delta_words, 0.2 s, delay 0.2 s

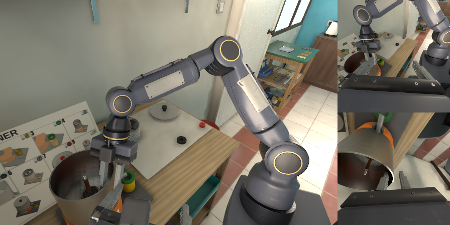R -133 462 303, -12 90 -42, 96 1 -26, 30. L -14 320 173, 12 47 88, 97 14 -21, 110. Base. Camera 689, 3 59 81, 100 -5 0

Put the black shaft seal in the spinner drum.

R right 32 up 43 away 54 tipaway 2 cw 2 tipright 1 L right 0 tipaway 0 B500500500
